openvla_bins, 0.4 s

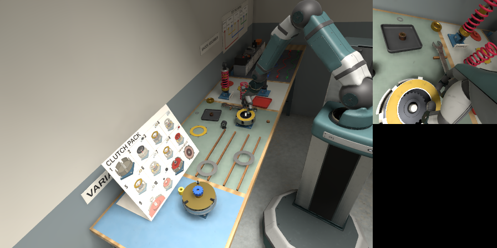R 349 -76 1304, 7 96 26, -17 -25 95, 14, tips 17 27 107, 17 69 109, 6 43 74. Base. Camera 809, -13 -80 -59

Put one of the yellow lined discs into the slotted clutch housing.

130 119 128 151 99 108 33 128 128 128 128 130 128 128 128 128 128 128 128
